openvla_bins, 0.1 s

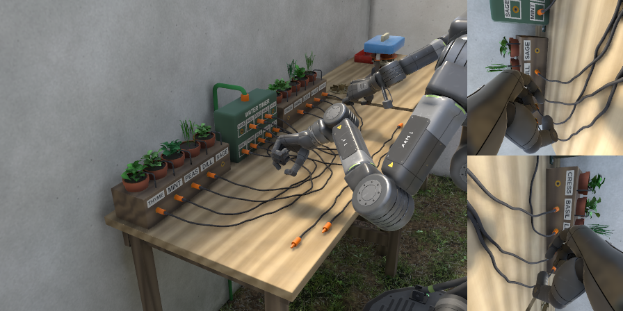R 465 -193 1772, 19 33 92, -98 3 19, 11, tips 17 28 106, 18 66 108, 7 44 74, -10 40 66, -22 39 59. L 128 48 1298, -52 85 1, 53 33 -78, 11, tips 17 -28 106, 17 -66 108, 6 -44 74, -10 -40 66, -21 -39 59. Base. Camera 1524, -6 -89 -44

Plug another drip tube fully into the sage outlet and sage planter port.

137 129 126 129 139 136 31 128 128 128 128 128 128 128 128 128 128 128 128 128 128 128 130 138 116 128 118 124 30 128 128 128 128 128 128 128 128 128 128 128 128 128 128 128 128 128 128
